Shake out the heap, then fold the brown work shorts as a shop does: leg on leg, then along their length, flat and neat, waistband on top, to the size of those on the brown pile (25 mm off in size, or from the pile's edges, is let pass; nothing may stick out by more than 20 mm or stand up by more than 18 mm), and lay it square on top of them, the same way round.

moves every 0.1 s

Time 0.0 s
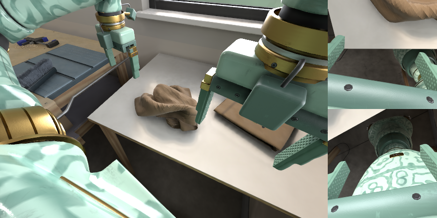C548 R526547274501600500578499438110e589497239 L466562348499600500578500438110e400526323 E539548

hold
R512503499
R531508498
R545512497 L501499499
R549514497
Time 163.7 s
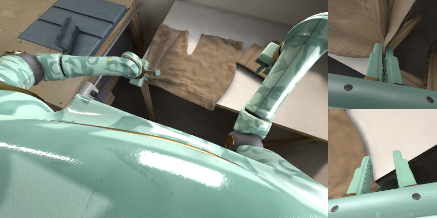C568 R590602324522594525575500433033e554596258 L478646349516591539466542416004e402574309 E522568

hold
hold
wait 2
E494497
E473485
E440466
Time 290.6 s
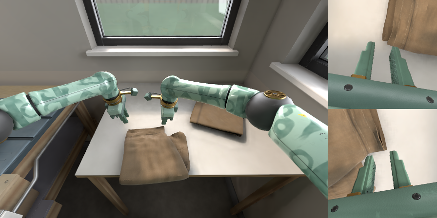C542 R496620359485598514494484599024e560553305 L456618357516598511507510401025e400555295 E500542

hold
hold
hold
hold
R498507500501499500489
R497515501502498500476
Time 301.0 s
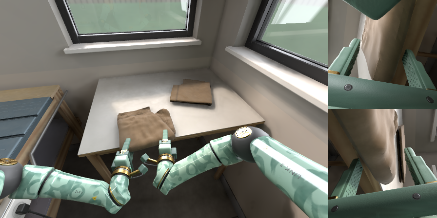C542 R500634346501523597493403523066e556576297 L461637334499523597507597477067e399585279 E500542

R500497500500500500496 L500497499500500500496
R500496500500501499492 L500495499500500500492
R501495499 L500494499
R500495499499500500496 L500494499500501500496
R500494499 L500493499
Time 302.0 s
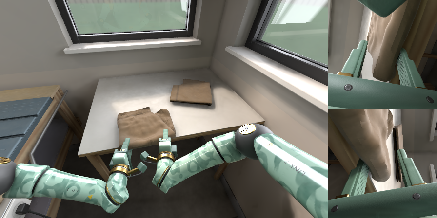C542 R500630346502524597493403524040e558574298 L461632333500524597507597476041e396583279 E500542

R499501503
R499501503500500500493 L500501500501500500493
R500502501 L500501500
R500502500500500500494 L500502499500500500493
R500502499 L501502499
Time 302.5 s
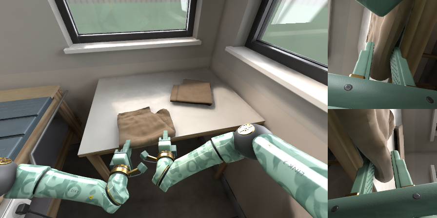C542 R500631347502524597493403524027e557575298 L461633333500523597507597477027e397584278 E500542

R500502499500500500493 L500503499500500500493
R501503499 L500503500500500500494
R501503500500500500493 L500502499500500500493
R500503500 L500502499
R500502499 L500502499
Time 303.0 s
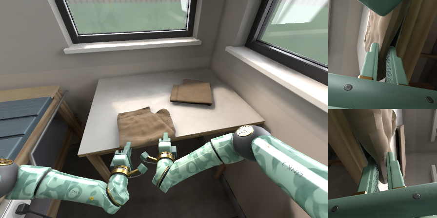C542 R500633347502524597493403524013e557576298 L461634333500523597507597477013e397585278 E500542

R500501499
hold
R500500500500500500493 L501499500500500500493
R500500500500500500493 L500499500500500500493
hold
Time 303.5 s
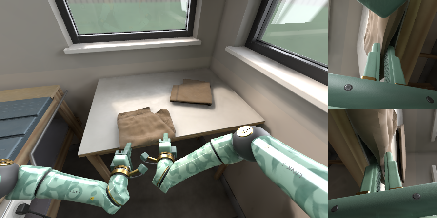C542 R500633347502524597493403524008e556576298 L461635333500523597507597477008e397585278 E500542

L500500500
hold
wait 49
R500494501498500500500 L500494501498500500500e498493504
R499489502496500499500 L499489502495500499500
R499486503495500498500 L499486502494500498500
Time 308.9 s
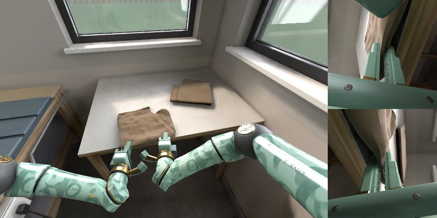C542 R500631347502526596492404526008e557574299 L461633334500526596508596474008e396582279 E500542

R499487503494500499500e503483507 L499487502494500499500
R499486503494500499500e503482508 L499486502494500499500
R499486503495500499500e503483506 L499487502494500499500
R500487503495500499500 L499487502495500498500
R499486503494500498500 L499486503495500498500
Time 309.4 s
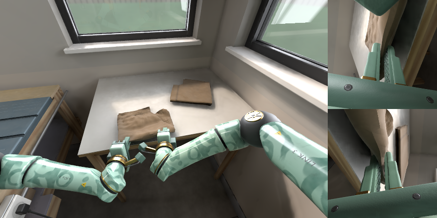C542 R499624349502536593490407536008e559565302 L461626335501536593510593464008e392576280 E500542

R499484504493500498500 L498483504493500498500
R498480506492500498500 L498481506492500498500
R498479508492500498500 L498479507492500498500
R497479508492500498500 L498479507492500498500e493478506
R497479507492500498500e500477504 L498479507492500497500
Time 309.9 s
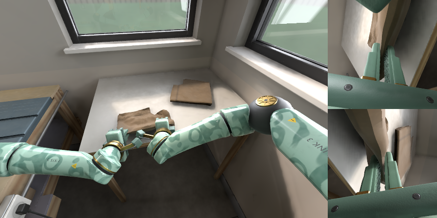C542 R498615352504548588486414548008e561555305 L459616339503549587514586452008e388567282 E500542

R498479507492500498500e500477503 L498480507491499497500
R498478508492500498500e501479502 L498479507491499498500
R499479507491500497500e500481502 L497480506492500498500
R498479507492500498500e498481502 L497479507492500498500
R497479508492500498500 L497479507492500498500
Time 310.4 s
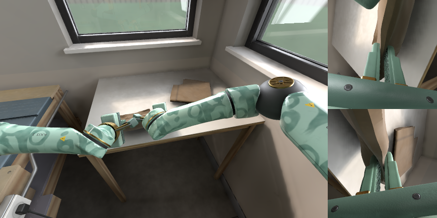C542 R497604356506561579482422561008e561544306 L458606343505561579517577439008e385556284 E500542

R497477510492501498500 L497477508492500498500
R497474512492500498500 L497475510492500497500
R497474512493500498500 L496474512492500498500
R497474512493500498500 L497474512493500498500
R497474513493500498500 L497474512493500498500
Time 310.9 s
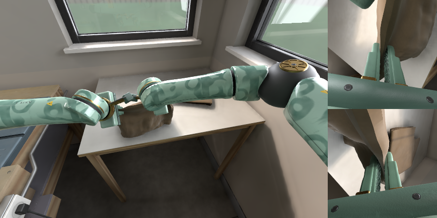C542 R495591362509571570480432571008e559535305 L457593348508571569520567429008e384545284 E500542

R497474512493500498500 L496475512493500498500
R497473512493500498500 L496474512493500498500
R497474512493500498500 L496474512493500498500
R498475512494500498500 L497475512494500498500
R498477511495500498500 L497477511495500499500
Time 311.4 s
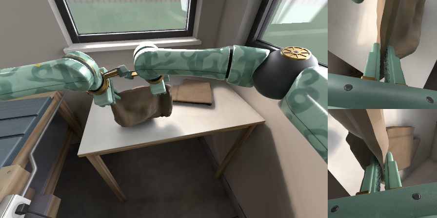C542 R493578369511579560477443579008e553530305 L455580355511579560523557421008e385537285 E500542

R498478511496500499500 L497477510496500499500
R498477511497501499500 L497477510496499499500
R499477512497501499500 L497477510496499499500
R499479510497500499500 L498479510497500499500
R499486506 L499486506
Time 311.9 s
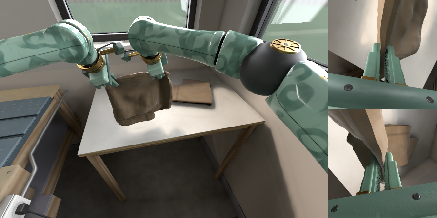C542 R492567375513583554476450583008e544527303 L454569361512583554524550417008e388531287 E500542

L499494502
hold
hold
hold
hold
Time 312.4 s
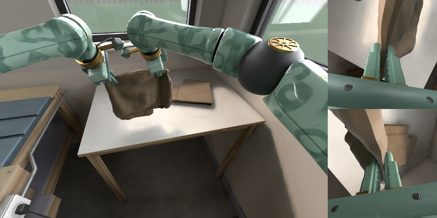C542 R492566375513583554476450583008e543526303 L453567362513583554524550417008e389531287 E500542

hold
hold
hold
hold
hold
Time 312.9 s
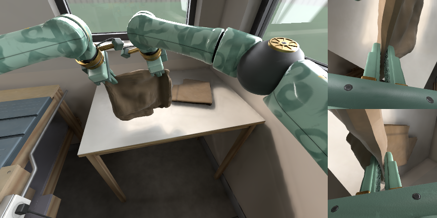C542 R492566375513583554476449583008e544526303 L453567362513583554524550417008e389531287 E500542

hold
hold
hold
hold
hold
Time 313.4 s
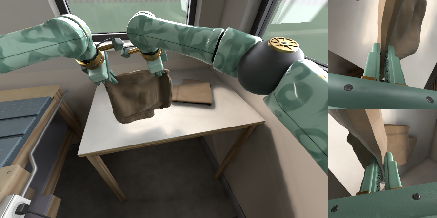C542 R492566375513583554476449583008e544526303 L453567362513583554524550417008e389531287 E500542

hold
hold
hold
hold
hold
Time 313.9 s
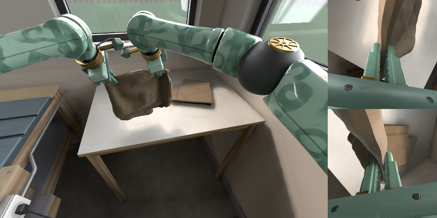C542 R492566375513583554476449583008e544526303 L453567362513583554524550417008e389531287 E500542

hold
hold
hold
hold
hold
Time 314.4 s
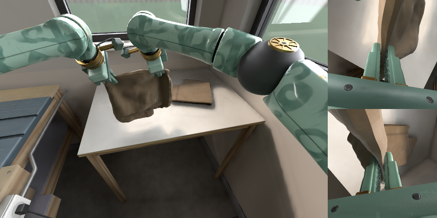C542 R492566375513583554476449583008e544526303 L453567362513583554524550417008e389531287 E500542

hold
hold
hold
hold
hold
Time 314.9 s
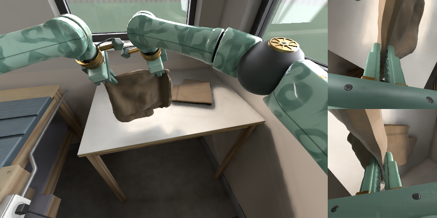C542 R492566375513583554476449583008e544526303 L453567362513583554524550417008e389531287 E500542

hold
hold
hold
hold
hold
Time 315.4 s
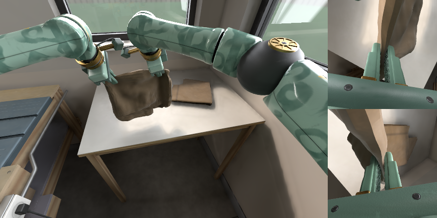C542 R492566375513583554476449583008e544526303 L453567362513583554524550417008e389531287 E500542

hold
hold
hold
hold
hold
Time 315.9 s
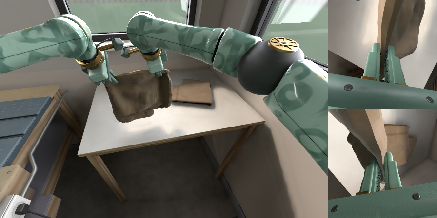C542 R492566375513583554476449583008e544526303 L453567362513583554524550417008e389531287 E500542

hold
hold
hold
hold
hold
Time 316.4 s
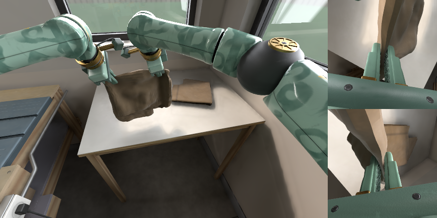C542 R492566375513583554476449583008e544526303 L453567362513583554524550417008e389531287 E500542

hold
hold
R501498503501496500500 L502499497500495501500e504493502
R500498507503492500500 L504499495501491501500
R501498509503490501500 L506498493501489501500
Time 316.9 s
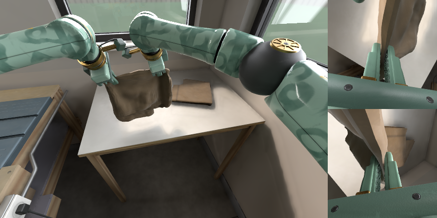C542 R492566377510582556472448581008e545527303 L454568361509583555529551419008e390529288 E500542

R501499509503489501500 L505499493501489501500
R500499509503489501500 L505498494501489501500
R500499509504490502500 L505499494501490501500
R499498509504490502500 L505498493501490500500
R498498508503489502500 L505498493501489501500
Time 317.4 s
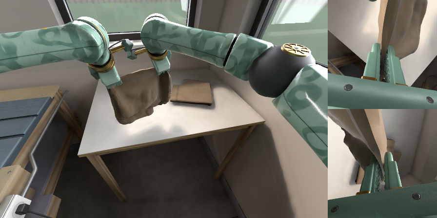C542 R491566382497579561459443571008e551529304 L457567358497582557543553427008e394525290 E500542

R497499508503489502500 L504499493501489501500
R497499508504489502500 L504498494501489501500
R498498508504490502500 L505498493501489501500
R498498507503490502500 L505498493501489501500
R497499507503490502500 L505499493501489501500
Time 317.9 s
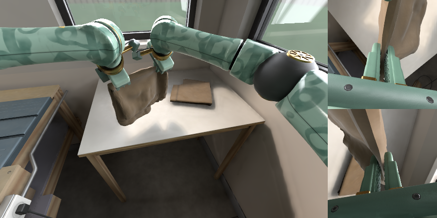C542 R489565385482575563449438559008e555532305 L460567355485581557556555437008e401520293 E500542

R496499507503489502500 L504499493500489501500
R495499506503489502500 L504498493500489501500
R495499506503490503500 L505498493500489501500
R495498506504490503500 L505498493501489501500
R495498506504490503500 L505499493501489501500
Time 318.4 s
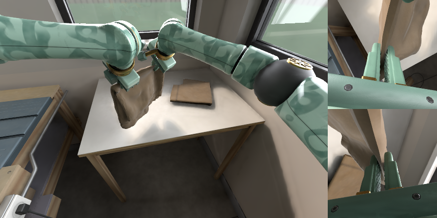C542 R485565388466571561441433546008e557536305 L463567353473580554566556450008e410514295 E500542

R494499505503489503500 L505498493500489501500
R493499504502490503500 L505498493500489502500
R493499503502490503500 L505498492500489502500
R493499503503490503500 L505499492500489501500
R492498503503489504500 L505499492500489501500
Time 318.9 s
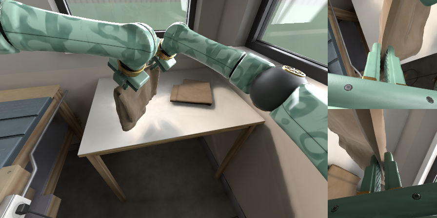C542 R481565390451567556438429532008e556540306 L465566350461578549573559464008e419509296 E500542

R492499502502489504500 L505499492500489501500
R492499501502490503500 L505498492500489501500
R491498501502490503500 L505498492499489501500
R490499500502490504500 L505498492499489501500
R490499499501490504500 L505499492500489501500
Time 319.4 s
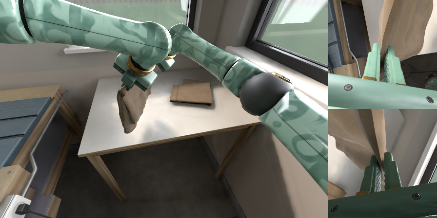C542 R476564390437563546437424518008e552543305 L468566347451577541577560479008e429504296 E500542

R491498499501490504500 L506499492500489501500
R492498499502491503500 L506498493500490501500
R494499500502494502500 L504499494499494501500
L502500496
L500500497499499500500
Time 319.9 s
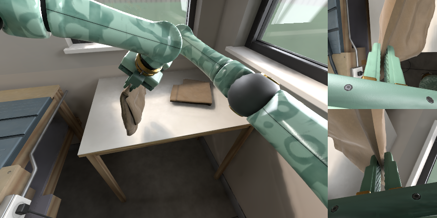C542 R473564389429559538439421509008e545542304 L470566345445576534578562489008e437502295 E500542

hold
R501499500
hold
hold
hold
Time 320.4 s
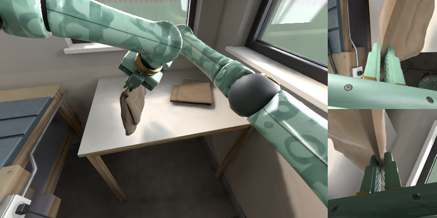C542 R473564389429559538439421508008e545542304 L470566345445576534578562490008e437502295 E500542

hold
hold
hold
hold
hold
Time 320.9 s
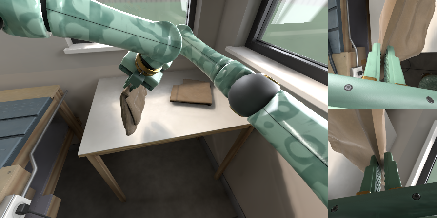C542 R473564389429559538439421508008e545542304 L470566345445576534578562490008e437502295 E500542

hold
hold
hold
hold
hold
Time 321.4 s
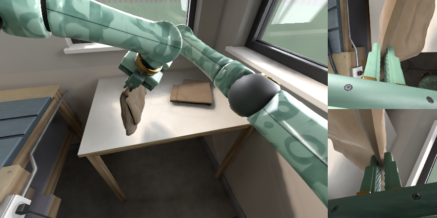C542 R473564389429559538439421508008e545542304 L470566345445576534578562490008e437502295 E500542

hold
hold
hold
hold
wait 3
B502499500
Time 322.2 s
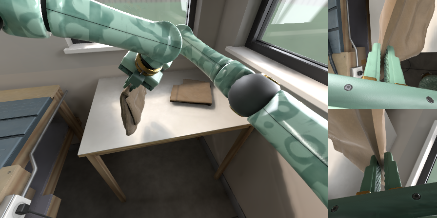C542 R473564389429559538439421508008e545542304 L470566345445576534578562490008e437502295 E500542

B504498500
B506497500
B507496500
B509496500
B510495500
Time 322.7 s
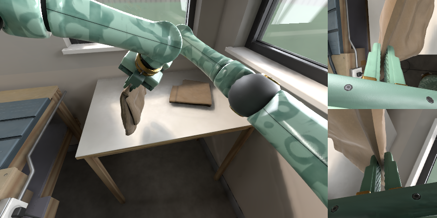C542 R473564389429559538439421508008e545542305 L470566345445576534578562490008e437502295 E500542

B512494499
L501500498 B514493499
B515493500
B516492500
B518491500
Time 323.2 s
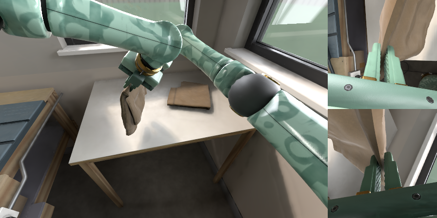C542 R473564389429559538439421508008e545542304 L470566345445576534578562490008e437502295 E500542

B519491500
B520491500
B521490499
B522489499
B523488499
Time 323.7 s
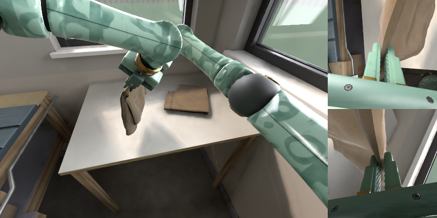C542 R473564389429559538439421508008e545542304 L470566345445576534578562490008e437502295 E500542

B524488500
B525488500
B525488500
B525488499
B526487499
